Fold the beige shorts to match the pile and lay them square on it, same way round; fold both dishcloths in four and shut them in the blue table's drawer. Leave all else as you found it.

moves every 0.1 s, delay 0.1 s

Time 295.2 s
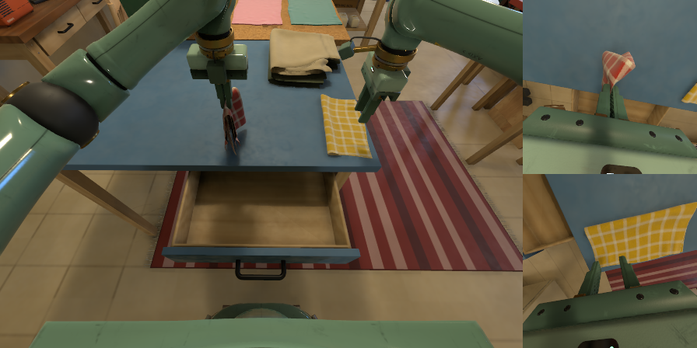C558 R564588346500600500506500600034e607537288 L480583348500600500600500499003e430550300 E500557

hold
hold
hold
hold
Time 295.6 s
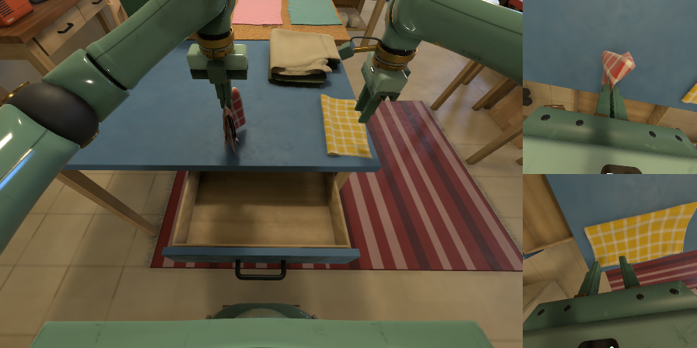C558 R564588346500600500506500600034e607537288 L480583348500600500600500499003e430550300 E500557

hold
hold
hold
L496499495
L491499490
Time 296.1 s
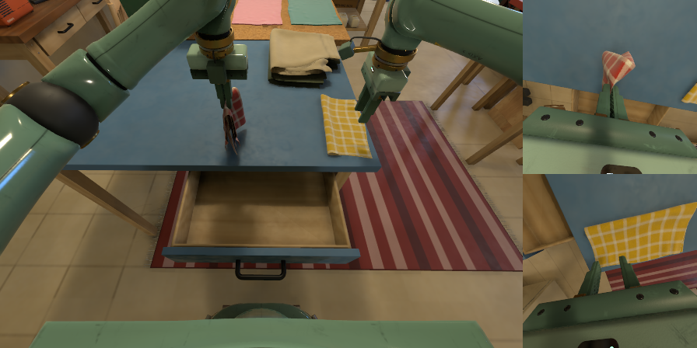C558 R564588346500600500506500600034e607537288 L479582347500600500600500498003e428550300 E500557

L486500484
L483500480499499500500
L481500478
L481500477
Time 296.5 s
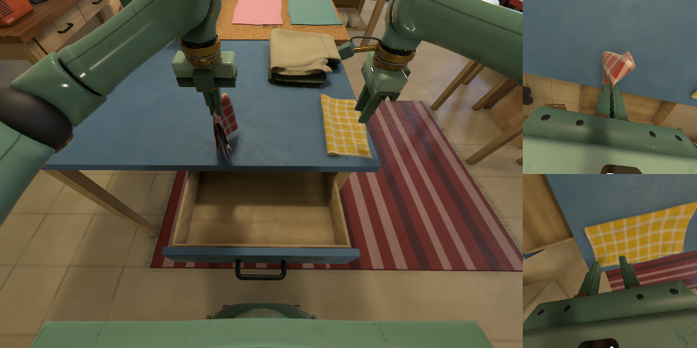C558 R564588346500600500506500600034e607537288 L472583339500600501600500499003e417550297 E500557

L481500477
L481500478
L481500478
L481500478499499500500
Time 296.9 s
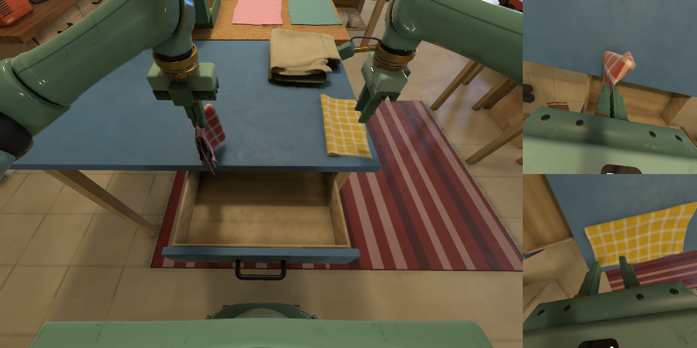C558 R564588346500600500506500600034e607537288 L464583330500600501600500499003e405549292 E500557

L481500478
L481501478
L481502478499500501500e479502486
L481503478499500502500
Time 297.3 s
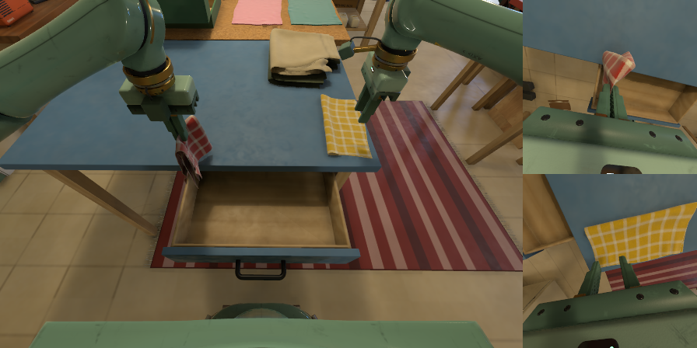C558 R564588346500600500506500600034e607537288 L456583320500600500600500500003e395549286 E500557

L481504478500499502500
L481504478500499502500
L482507479499500502500
L482509480499500502500
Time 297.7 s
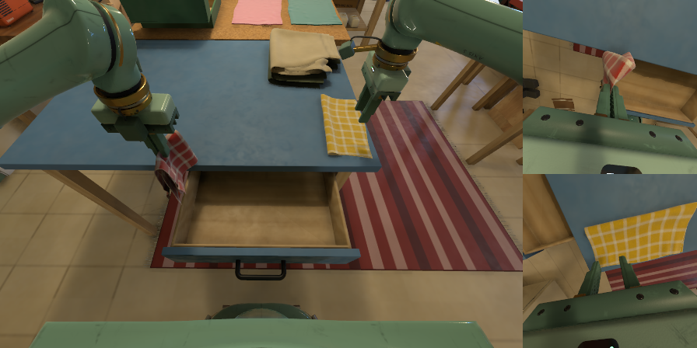C558 R564588346500600500506500600034e607537288 L448586311497600501600503500003e387549279 E500557

L483511480500500503500
L484514482500500504500
L488520487499500506500e496510492
L492525492499500509500e503512500
